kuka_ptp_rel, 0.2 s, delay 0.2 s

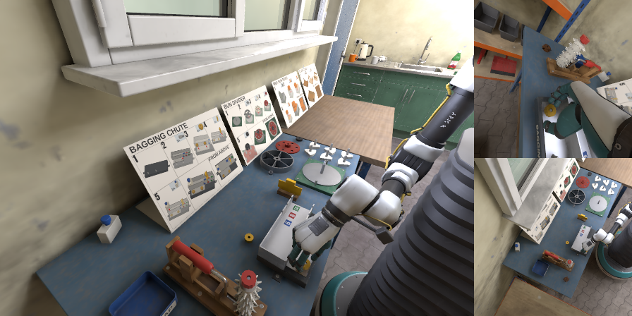R joints -3 9 102 -5 -64 23, 428 -311 51, 0 0 -100, 95 -32 0, 38, tips 14 21 124, 24 74 126, 6 73 126, -10 41 62, -22 40 55. Torso joints 451. Base. Camera 798 -217 586, -59 -59 -55, -73 69 4

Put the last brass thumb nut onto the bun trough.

PTP_REL {A1 0.71, A2 1.64, A3 4.05, A4 1.84, A5 -4.60, A6 -0.27}
GRIP(36.4)
SET_thumb({thumb_x 1.3, thumb_y 0.3, thumb_z 0.2})
SET_ring({ring_x 0.1, ring_y -0.1, ring_z 1.3})
SET_little({little_x -0.3, little_y 0.0, little_z 1.6})
